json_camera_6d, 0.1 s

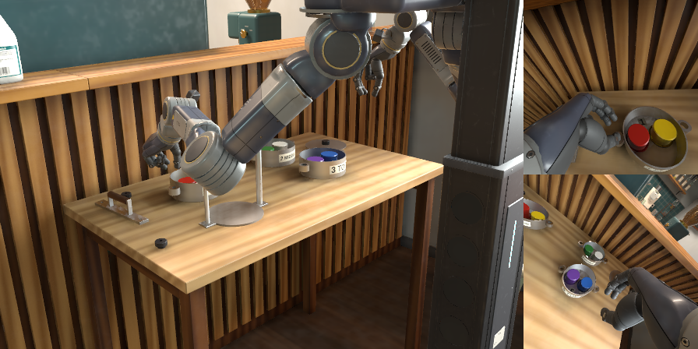R 307 -239 1576, 3 94 35, -68 -23 69, 24, tips 15 27 124, 24 66 125, 6 66 125, -10 40 66, -21 39 60. L -241 -29 1451, 21 67 71, 91 13 -40, 20, tips 15 -29 124, 24 -65 125, 6 -64 125, -10 -40 66, -21 -39 60. Base. Camera 579, -2 -94 -34
{"right": {"position": [0.307, -0.239, 1.576], "rotation": [-0.730, 0.260, -0.633, -0.683, -0.232, 0.693], "gripper": 0.024, "thumb": [0.015, 0.027, 0.124], "index": [0.024, 0.066, 0.125], "middle": [0.006, 0.066, 0.125], "ring": [-0.010, 0.040, 0.066], "little": [-0.021, 0.039, 0.060]}, "left": {"position": [-0.241, -0.029, 1.451], "rotation": [0.359, -0.727, 0.585, 0.909, 0.130, -0.397], "gripper": 0.020, "thumb": [0.015, -0.029, 0.124], "index": [0.024, -0.065, 0.125], "middle": [0.006, -0.064, 0.125], "ring": [-0.010, -0.040, 0.066], "little": [-0.021, -0.039, 0.060]}, "base": [0.000, 0.000, 0.000]}

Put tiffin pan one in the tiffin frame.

{"right": {"position": [0.309, -0.238, 1.581], "rotation": [-0.730, 0.255, -0.635, -0.683, -0.231, 0.693], "gripper": 0.024, "thumb": [0.015, 0.027, 0.124], "index": [0.024, 0.067, 0.125], "middle": [0.006, 0.067, 0.125], "ring": [-0.010, 0.040, 0.066], "little": [-0.021, 0.039, 0.060]}, "left": {"position": [-0.239, -0.030, 1.455], "rotation": [0.361, -0.723, 0.589, 0.909, 0.130, -0.396], "gripper": 0.020, "thumb": [0.015, -0.029, 0.124], "index": [0.024, -0.065, 0.125], "middle": [0.006, -0.064, 0.125], "ring": [-0.010, -0.040, 0.066], "little": [-0.021, -0.039, 0.060]}, "base": [0.001, -0.002, -0.001]}
